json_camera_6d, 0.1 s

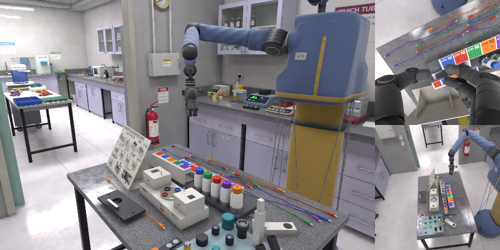R 18 -58 1543, 1 96 27, 23 26 -94, 28, tips 0 -26 158, 15 24 160, -15 24 160. Base. Camera 690, -1 -96 -27
{"arm": {"position": [0.018, -0.058, 1.543], "rotation": [0.973, -0.076, 0.218, 0.230, 0.263, -0.937], "gripper": 0.028, "thumb": [0.000, -0.026, 0.158], "index": [0.015, 0.024, 0.160], "middle": [-0.015, 0.024, 0.160]}, "base": [0.000, 0.000, 0.000]}

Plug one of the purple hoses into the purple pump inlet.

{"arm": {"position": [0.001, -0.025, 1.581], "rotation": [0.991, -0.043, 0.129, 0.136, 0.266, -0.954], "gripper": 0.028, "thumb": [0.000, -0.026, 0.158], "index": [0.015, 0.024, 0.160], "middle": [-0.015, 0.024, 0.160]}, "base": [0.000, 0.000, 0.000]}
